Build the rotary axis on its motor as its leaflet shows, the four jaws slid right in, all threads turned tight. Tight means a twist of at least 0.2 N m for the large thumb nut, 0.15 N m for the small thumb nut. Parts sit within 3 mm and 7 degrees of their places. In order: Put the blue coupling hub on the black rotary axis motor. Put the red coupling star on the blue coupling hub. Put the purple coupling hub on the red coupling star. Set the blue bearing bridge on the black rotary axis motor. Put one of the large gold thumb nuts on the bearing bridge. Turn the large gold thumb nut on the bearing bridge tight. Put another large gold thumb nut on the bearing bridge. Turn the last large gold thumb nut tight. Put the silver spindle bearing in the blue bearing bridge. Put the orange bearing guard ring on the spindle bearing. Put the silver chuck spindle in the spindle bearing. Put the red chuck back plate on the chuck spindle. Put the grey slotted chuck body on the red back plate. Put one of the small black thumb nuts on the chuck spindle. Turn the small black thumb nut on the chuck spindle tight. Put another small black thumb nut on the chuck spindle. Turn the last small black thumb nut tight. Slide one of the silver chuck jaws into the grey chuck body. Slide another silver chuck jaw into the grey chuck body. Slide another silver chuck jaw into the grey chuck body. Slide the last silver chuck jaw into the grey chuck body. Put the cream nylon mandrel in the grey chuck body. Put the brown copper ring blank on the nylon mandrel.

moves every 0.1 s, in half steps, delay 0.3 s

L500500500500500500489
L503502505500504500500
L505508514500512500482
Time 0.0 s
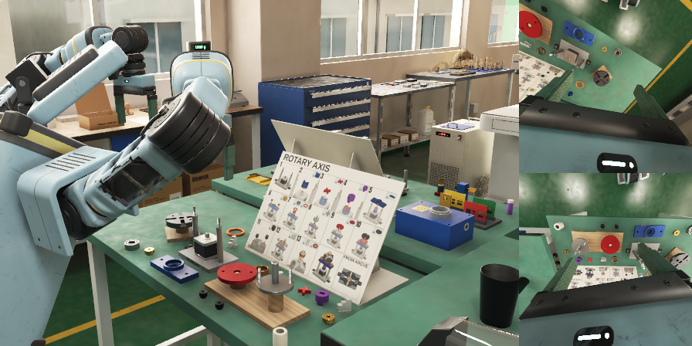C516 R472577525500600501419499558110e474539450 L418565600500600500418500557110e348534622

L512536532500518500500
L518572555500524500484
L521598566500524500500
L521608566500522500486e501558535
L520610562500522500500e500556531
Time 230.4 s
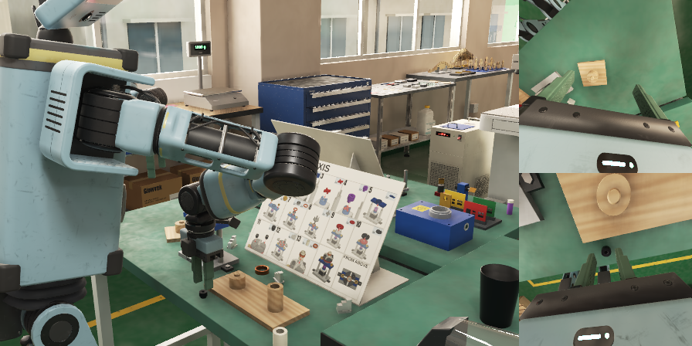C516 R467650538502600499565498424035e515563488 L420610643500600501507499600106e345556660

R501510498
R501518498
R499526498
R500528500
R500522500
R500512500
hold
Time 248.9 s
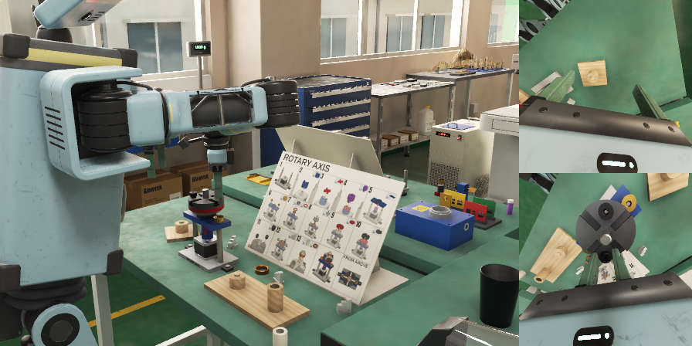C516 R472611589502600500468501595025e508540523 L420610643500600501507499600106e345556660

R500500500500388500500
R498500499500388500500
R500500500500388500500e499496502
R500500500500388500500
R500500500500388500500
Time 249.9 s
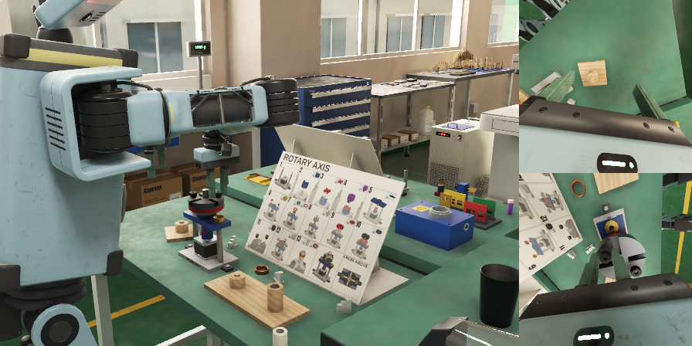C516 R472611589501600499425501434025e508540523 L420610643500600501507499600106e345556660

R500498500500388500500
R500498500500388500500e500494500
R500500500500388500500
R500500500502388501500
R500500500502388501500e501498498
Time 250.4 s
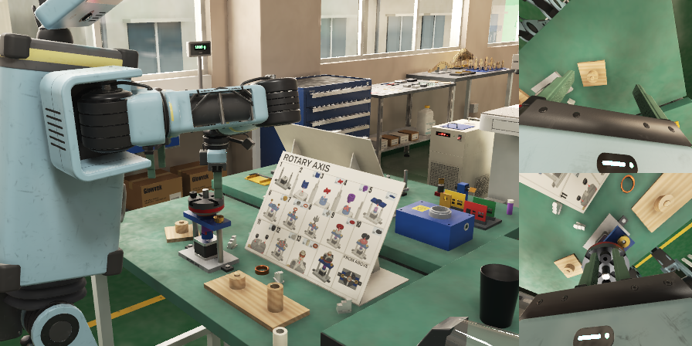C516 R472611589501600499529499404025e508539523 L420610643500600501507499600106e345556660

R500500500500390500500
R500500500500390500500
R500500500500388500500e500498500
R500500500502396501500
R500500500500434500500
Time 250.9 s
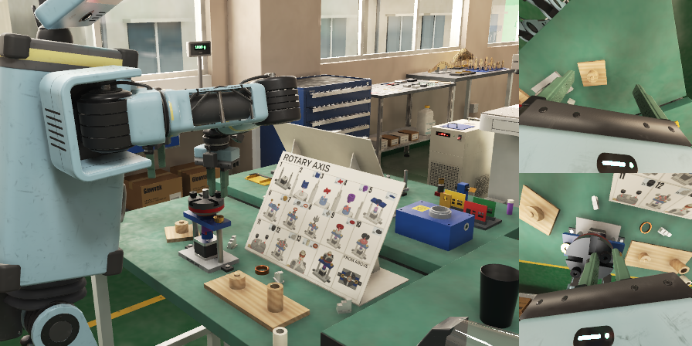C516 R472611589501600499597498475025e508539523 L420610643500600501507499600106e345556660

R500500500500476500500
R500500500
R500500500500500500487
hold
hold
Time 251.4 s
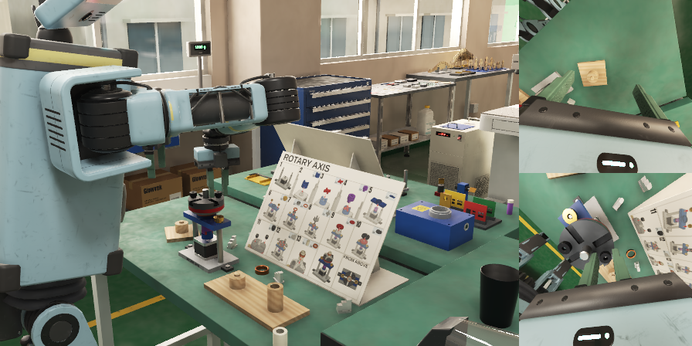C516 R472611589501600499594499535025e508539523 L420610643500600501507499600106e345556660

hold
R500500500500500500492
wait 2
R500500500500546500500
R500500500500592500500e500496500
R500500500500610500500
R500500500500612500500
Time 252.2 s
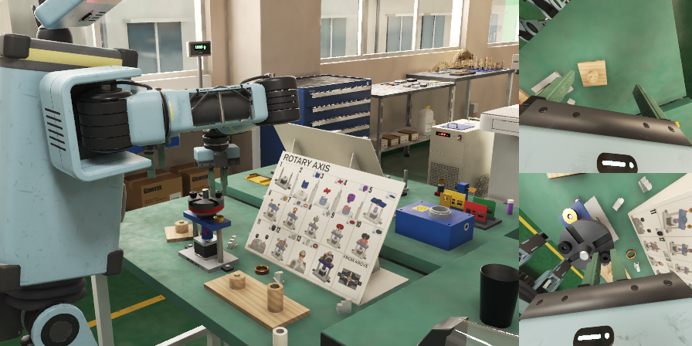C516 R472611589502600499595499532019e508539523 L420610643500600501507499600106e345556660

R500500500500612500500e500500500
R500500500500612500500
R500500500500612500500
R500500500500612500500e499500502
R500500500500610500500
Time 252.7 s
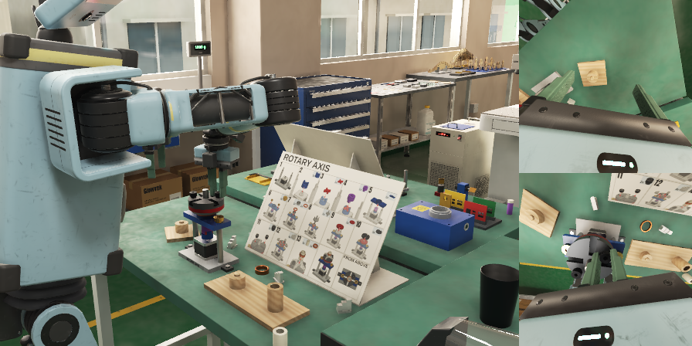C516 R472611589502600500577499436019e508539523 L420610643500600501507499600106e345556660

R500500500500612500500
R500500500500612500500e500500500
R500500500499612502500
R500500500499612502500
R500500500500612500500e499498502
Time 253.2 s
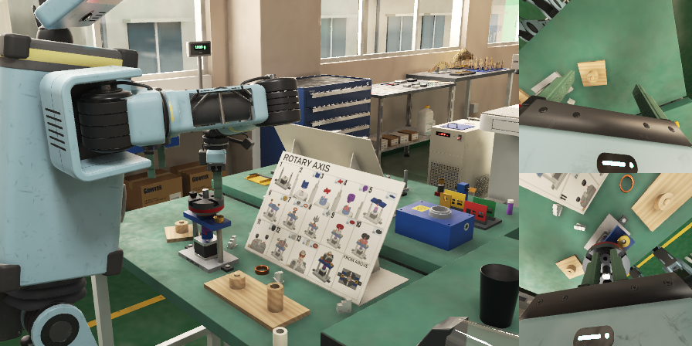C516 R472611589502600500495500400019e508540523 L420610643500600501507499600106e345556660

R500500500498612499500
R500500500498610499500
R500500500500610500500e498500499
R500500500500612500500
R500500500500612500500
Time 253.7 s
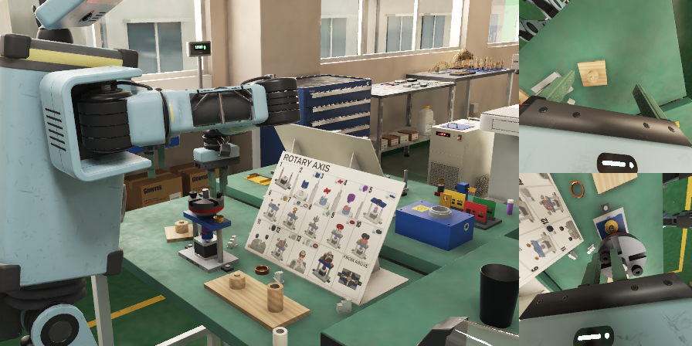C516 R472611589502600499407502463019e508540523 L420610643500600501507499600106e346556660

R500500500500612500500e502502499
R500500500500612500500
R500500500500612500500
R500500500500612500500e501500498
R500500500500612500500
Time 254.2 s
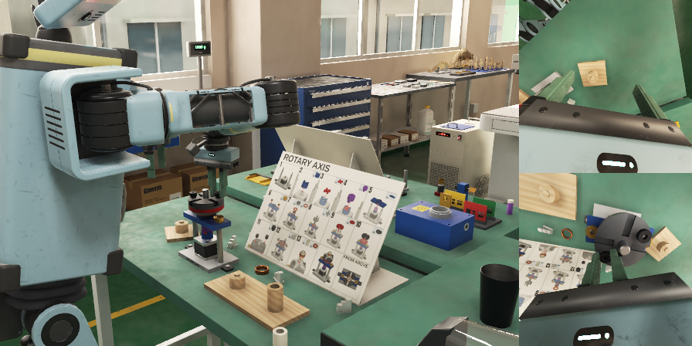C516 R472611589502600499421502561019e508540523 L420610643500600501507499600106e345556660

R500500500500612500500
R500500500500612500500e500500500
R500500500500612500500
R500500500500604500500
R500500500500566500500
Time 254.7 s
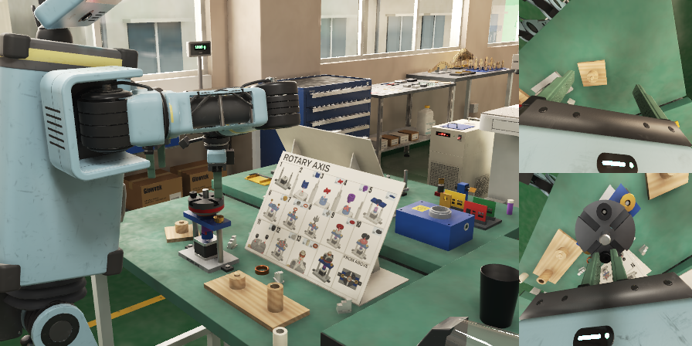C516 R472611589502600499512500599019e508541523 L420610643500600501507499600106e345556660

hold
hold
hold
R500500500500500500510
R500500500500500500506
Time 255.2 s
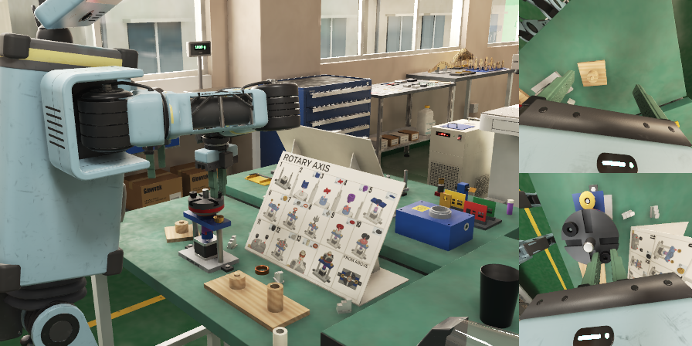C516 R472611589502600500566499575019e508542522 L420610643500600501507499600106e345556660

hold
hold
R500500500500476500500e499492502
R500500500500432500500
R500500500500400500500
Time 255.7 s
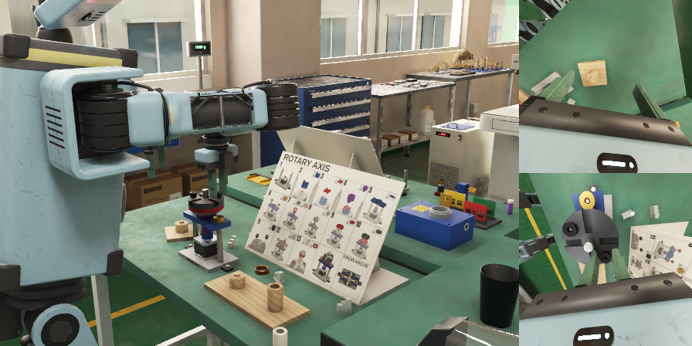C516 R472611589502600500566499575025e508542522 L420610643500600501507499600106e345556660

R500500500500390500500e500496500
R500500500500388500500
R500498500500388500500
R500500500500388500500e500496500
R500500500500388500500
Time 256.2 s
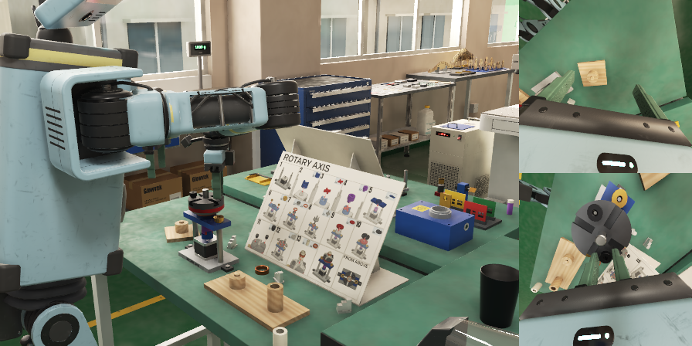C516 R473611589502600500499500600025e508541523 L420610643500600501507499600106e345556660

R500500500500388500500
R500500500500388500500e500498500
R500500500500390500500
R500500500500388500500e499494502
R500502500500388500500
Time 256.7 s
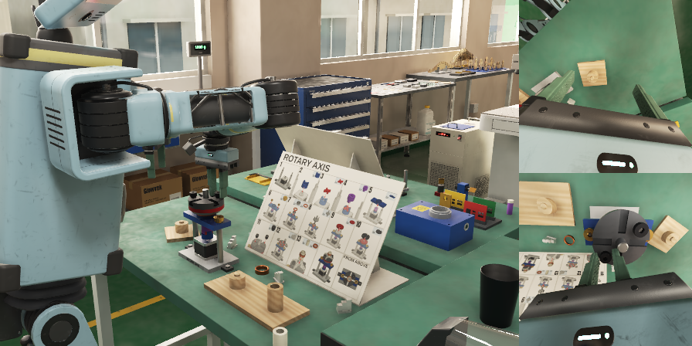C516 R473611589502600500408502540025e508540523 L420610643500600501507499600106e345556660

R500500500500388500500
R500500500500388500500e500496500
R500500500500390500500
R500500500500390500500
R500500500500388500500e500498500
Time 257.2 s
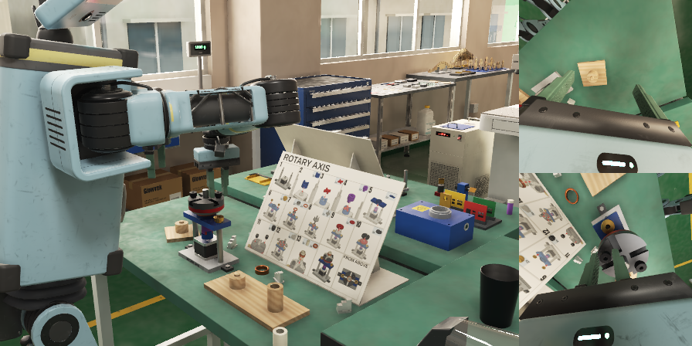C516 R472611589502600499419501442025e508540523 L420610643500600501507499600106e345556660

R500500500500388500500
R500500500502388501500
R500500500502388501500e500496500
R500500500500390500500
R500498500500388500500
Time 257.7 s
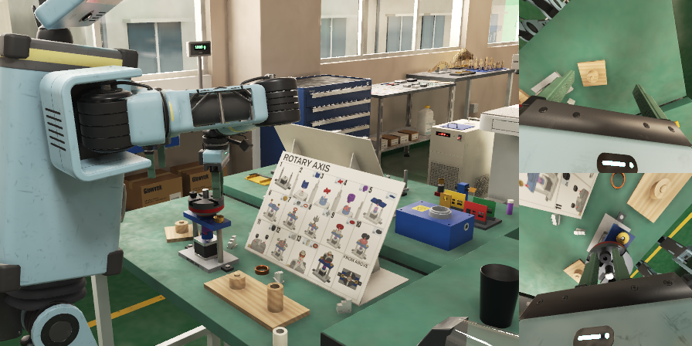C516 R472611589501600500509499400025e508540523 L420610643500600501507499600106e345556660

R500500500500388500500e500498500
R502500501500388500500
R500500500500388500500
R500500500502390501500e500496500
R500500500502390501500
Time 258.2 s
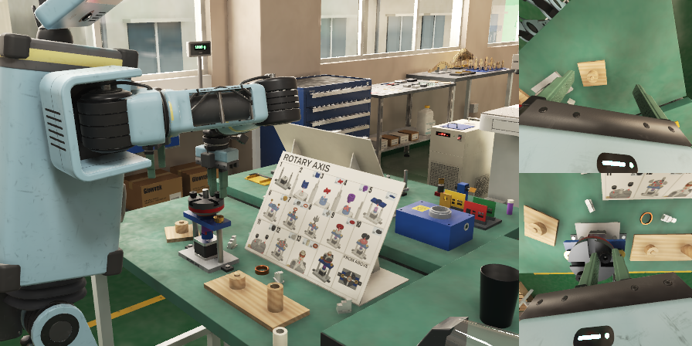C516 R473611589502600499590498457025e508539523 L420610643500600501507499600106e345556660

R500500500500414500500
R500500500500456500500
hold
hold
R500500500500502500487
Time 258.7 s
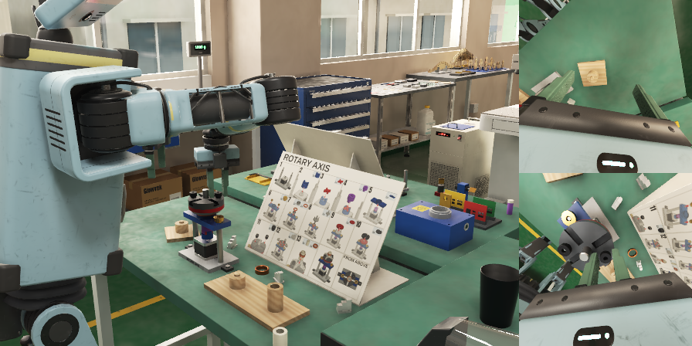C516 R472611589502600499594499533025e508539523 L420610643500600501507499600106e345556660

hold
R500500500500500500500
hold
R500500500500500500492
hold
